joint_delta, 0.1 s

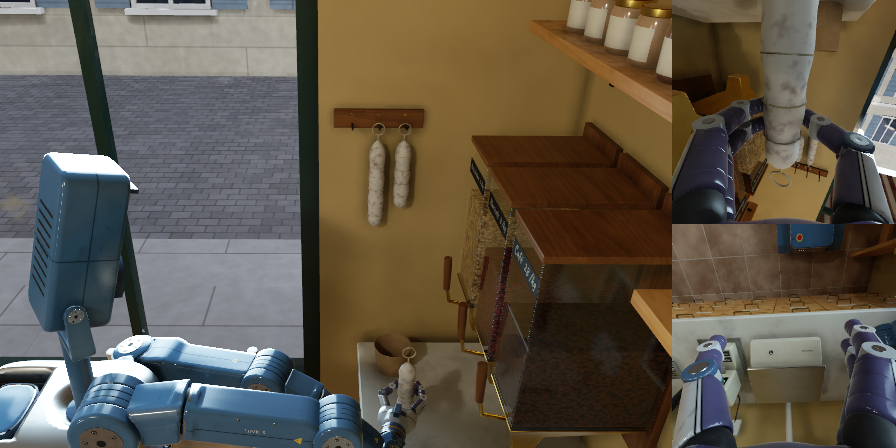R joints 162 0 79 0 -81 -90, 547 -225 342, 0 0 -100, 0 100 0, 126, tips 0 -75 146, 12 74 147, -12 74 147. L joints 103 -16 51 -88 -87 40, 728 298 158, 29 96 0, -96 29 0, 34, tips 0 25 145, 12 -26 146, -12 -25 146. Torso joints 741. Camera 539 -838 1236, 1 88 -47, 100 0 1

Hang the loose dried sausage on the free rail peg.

R501500502500501500500 L553500524519500476485t500474489i500522492m500522493
